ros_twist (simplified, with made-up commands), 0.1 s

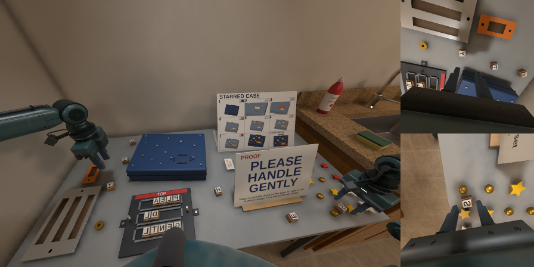R 262 -558 47, 0 -1 -100, 98 19 0, 42. L 510 285 144, 0 -1 -100, 100 -1 0, 35. Base. Camera 114 -14 550, 77 -12 -62, -16 -99 0

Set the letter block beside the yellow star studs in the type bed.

right_twist: {linear: {x: -0.001, y: -0.009, z: -0.056}, angular: {x: 0.00, y: 0.00, z: 0.00}}
right_gripper: {position: 0.042}
left_twist: {linear: {x: 0.000, y: 0.000, z: 0.000}, angular: {x: 0.00, y: 0.00, z: 0.00}}
left_gripper: {position: 0.035}
cmd_vel: {linear: {x: 0.000, y: 0.000}, angular: {z: 0.00}}
